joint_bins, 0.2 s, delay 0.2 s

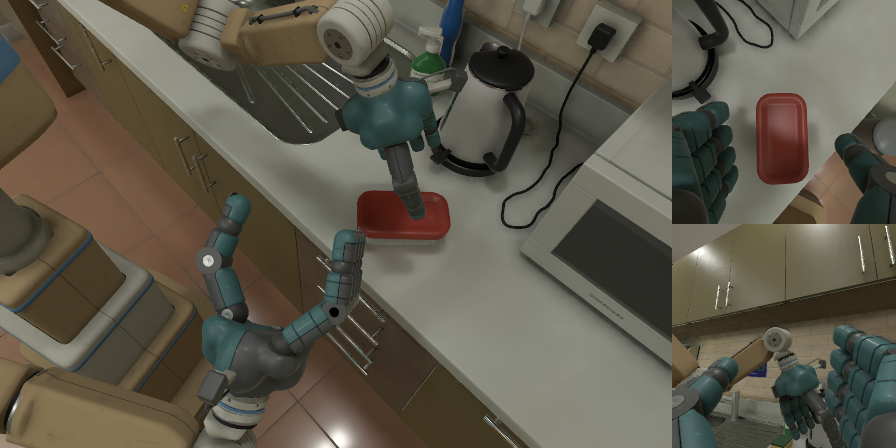R joints 40 -5 42 122 -91 -12, 544 124 327, -13 83 54, 99 16 0, 107, tips 0 -68 181, 43 65 183, 14 65 183, -14 65 183, -43 65 183. L joints 24 33 101 26 -99 129, 594 397 175, 40 10 -91, 45 -88 10, 120, tips 0 74 180, 43 -71 184, 14 -71 184, -14 -71 184, -43 -71 184. Torso joints 668. Camera 703 -85 757, -24 48 -84, 88 48 2

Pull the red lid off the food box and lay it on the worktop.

128 128 128 128 128 128 177 128 128 128 128 128 128 128 128 128 128 128 128 128 128 128 144 121 89 129 119 116 185 128 128 128 128 129 128 128 129 128 128 129 128 128 129 128 128
